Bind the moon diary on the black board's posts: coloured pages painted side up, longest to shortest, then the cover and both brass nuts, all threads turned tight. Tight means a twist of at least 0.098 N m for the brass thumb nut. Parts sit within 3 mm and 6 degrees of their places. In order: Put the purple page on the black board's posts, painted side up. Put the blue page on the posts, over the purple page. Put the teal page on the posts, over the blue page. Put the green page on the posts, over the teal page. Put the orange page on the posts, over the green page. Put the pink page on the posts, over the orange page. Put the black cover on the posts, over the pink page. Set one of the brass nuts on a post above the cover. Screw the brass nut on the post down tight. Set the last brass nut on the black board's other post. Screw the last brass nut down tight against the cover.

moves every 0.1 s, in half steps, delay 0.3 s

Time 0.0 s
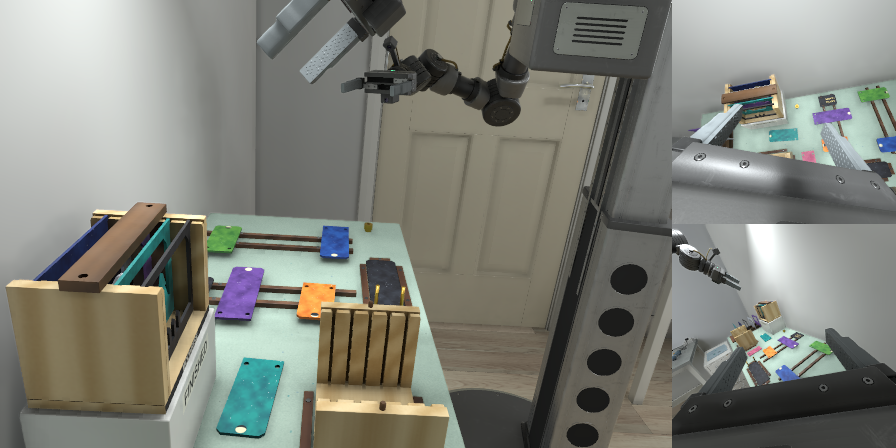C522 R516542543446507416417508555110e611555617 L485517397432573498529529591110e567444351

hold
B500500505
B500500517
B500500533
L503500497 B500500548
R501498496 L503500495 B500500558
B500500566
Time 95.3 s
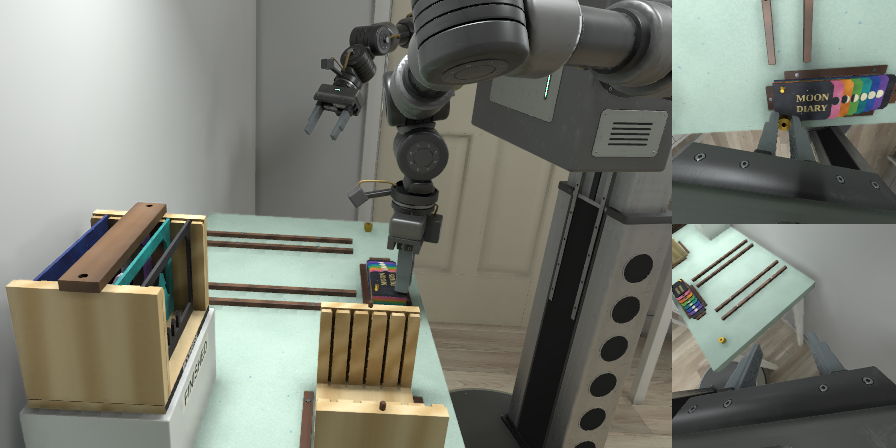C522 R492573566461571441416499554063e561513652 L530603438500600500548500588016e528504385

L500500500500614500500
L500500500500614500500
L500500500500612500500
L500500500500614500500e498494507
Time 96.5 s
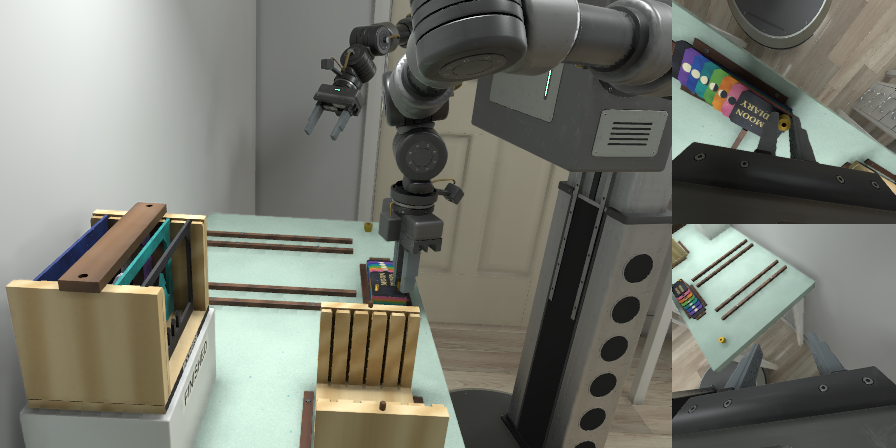C522 R492573566461571441416499554063e561513652 L530603438500600500520500402016e527502386

L500500500500500500510
L500500500500500500508
hold
hold
L502500500500492500500
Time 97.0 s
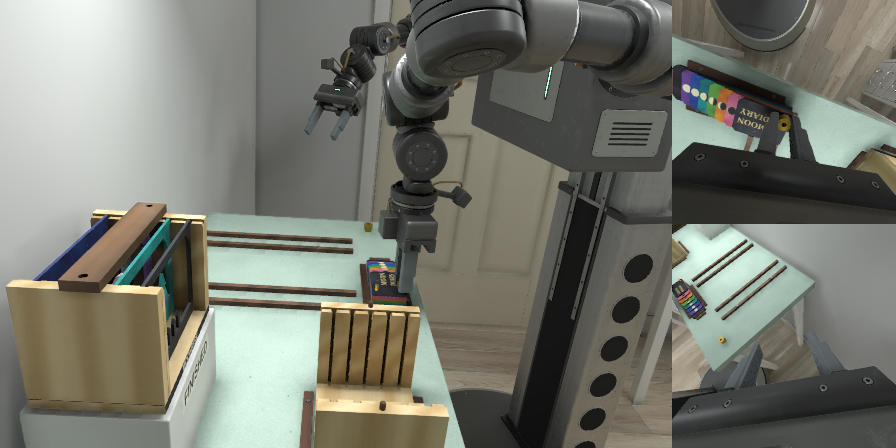C522 R492573566461571441416499554063e561513652 L530603438500600500515500401016e527502386

L502500500500452500500
L500500500500410500500
L500500500500388500500e501498496
L500498500500386500500
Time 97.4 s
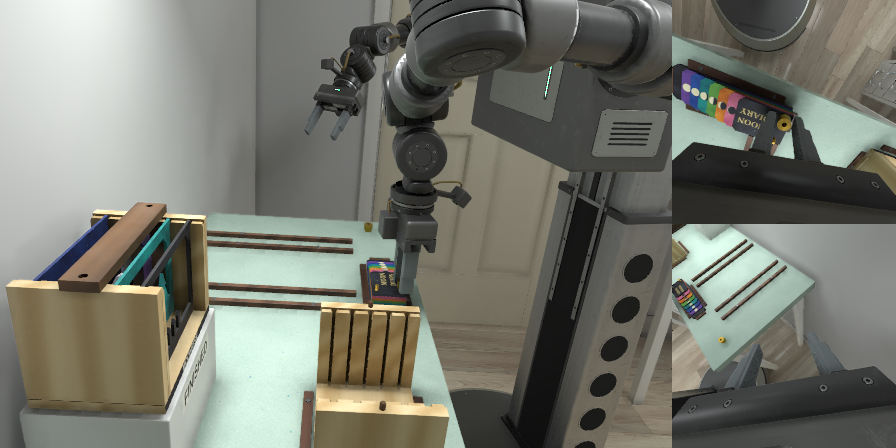C522 R492573566461571441416500554063e561513652 L530603438500600500521500402024e527502386

L500498500500386500500
L500500500500386500500
L500500500500384500500e500504502
L500500500500382500500
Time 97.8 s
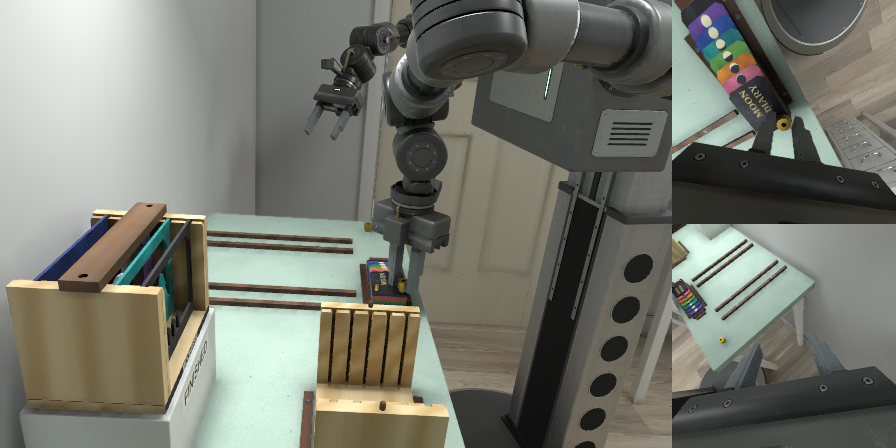C522 R492573566461571441416500554063e561513652 L530603438501600500585500447024e528503385

L500500500500384500500
L500500500500384500500e500498500
L500500498498384500500
L500500500498384500500
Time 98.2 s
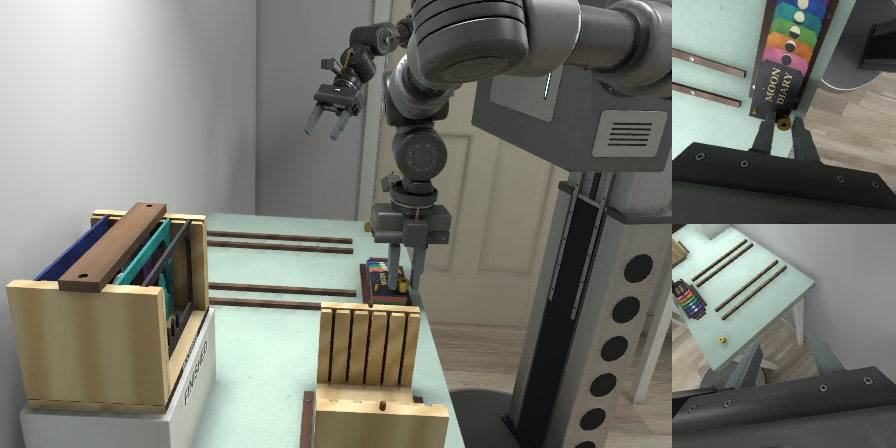C522 R492573566461571441416500554063e561513652 L530603438501600501596499529024e528504384

L502500500500384500500
L502498500500384502500
L500500500500384500500e500498500
L500500500500384500500
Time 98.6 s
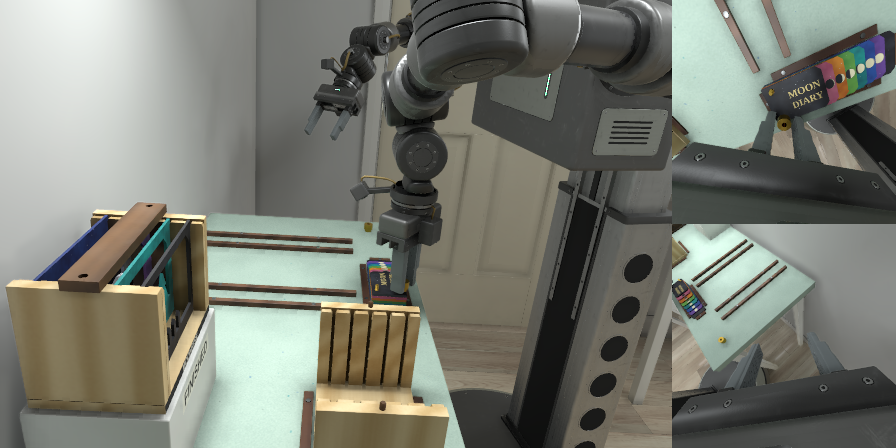C522 R492573566461571441416499554063e560512652 L530603438500600500542500591024e528504384

L500500500500384500500
L500500500500384500500
L500500500500384500500e499500502
L500500500500384500500
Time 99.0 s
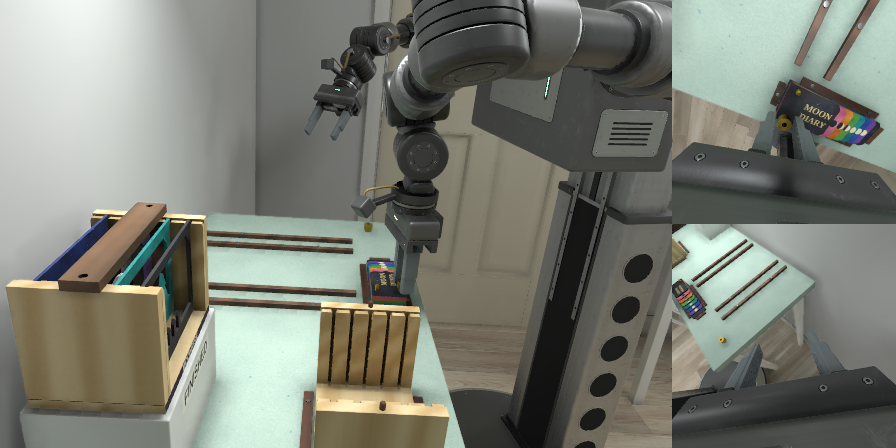C522 R492573566461571441416500554063e561513652 L530603438500600500460500592024e528505384

L500500500500384500500
L500500500500384500500e500500500
L500498498500384500500
L500498500500384500500
